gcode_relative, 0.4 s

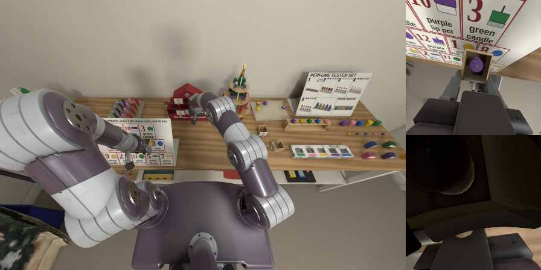R 621 36 82, 34 0 -94, 0 -100 0, 4. L 307 292 192, 26 -1 -97, 0 -100 1, 52. Base. Head 0 57. Camera 12 1 788, 54 0 -84, 0 -100 0

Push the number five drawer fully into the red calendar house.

T1 G91 G1 X-30.0 Y-42.6 Z9.7 A0.3 B-0.1 C0.4 S6.7
T2 G91 G1 X9.7 Y-7.2 Z40.2 A0.0 B0.0 C0.0 S41.6
